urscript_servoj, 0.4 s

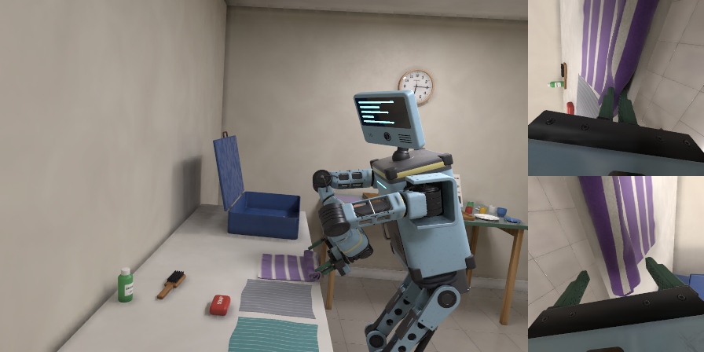R joints 107 5 -144 127 -164 95 58, 380 -93 24, 79 1 -62, 62 1 79, 100. L joints 98 11 -136 126 11 -101 48, 381 84 27, 81 2 -59, -59 -1 -81, 9. Torso joints 461. Base. Camera 515 1604 662, 8 -98 -16, -99 -9 6
servoj([1.8606, 0.0798, -2.5188, 2.2164, -2.8615, 1.6545, 1.0199]) # right
rq_move(23) # right
servoj([1.7150, 0.1856, -2.3650, 2.1908, 0.1924, -1.7643, 0.8407]) # left
rq_move(234) # left
set_torso([0.461])
set_base([0.000, 0.000, 0.0000])

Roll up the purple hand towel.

servoj([1.8729, 0.0860, -2.5131, 2.2158, -2.8567, 1.6424, 1.0122]) # right
rq_move(158) # right
servoj([1.7146, 0.1852, -2.3656, 2.1905, 0.1912, -1.7654, 0.8415]) # left
rq_move(255) # left
